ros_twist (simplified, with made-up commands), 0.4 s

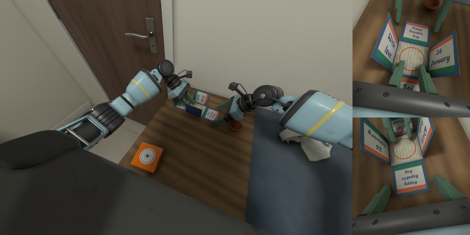R 601 -27 16, 7 59 -80, 99 -11 0, 96. L 614 103 17, -8 -69 -72, -99 12 -1, 30. Base. Camera 206 27 448, 57 22 -79, 36 -93 0

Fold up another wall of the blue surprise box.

right_twist: {linear: {x: 0.000, y: 0.000, z: 0.004}, angular: {x: 0.01, y: 0.00, z: 0.00}}
right_gripper: {position: 0.073}
left_twist: {linear: {x: 0.000, y: 0.000, z: 0.003}, angular: {x: 0.00, y: 0.00, z: 0.00}}
left_gripper: {position: 0.030}
cmd_vel: {linear: {x: 0.000, y: 0.000}, angular: {z: 0.000}}
